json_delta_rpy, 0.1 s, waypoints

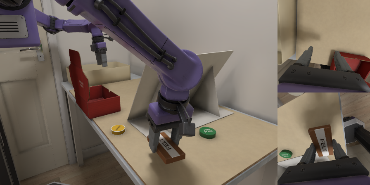R 351 -517 834, 5 26 -97, -98 19 0, 54. L 451 180 942, 9 1 -100, 2 -100 -1, 70. Base. Camera 84 -839 1112, 49 81 -31, 85 -52 -2

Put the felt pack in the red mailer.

{"right": {"position": {"x": 17.9, "y": -3.9, "z": 104.8}, "rotation": {"roll": 0.0, "pitch": 0.4, "yaw": 0.7}, "grip": 0.55}, "left": {"position": {"x": 0.0, "y": 0.1, "z": 0.2}}, "base": {"forward": 0.7, "left": 0.0, "turn_left": 0.0}}
